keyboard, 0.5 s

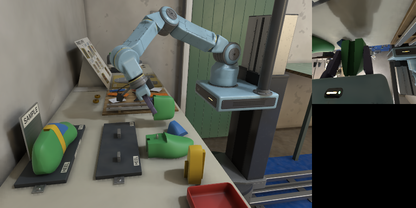R -11 276 699, 50 87 -5, -8 10 99, 55. Camera 1162, 0 36 93, 100 -1 0

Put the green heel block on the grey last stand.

> a12 r23 s48 e20 x9
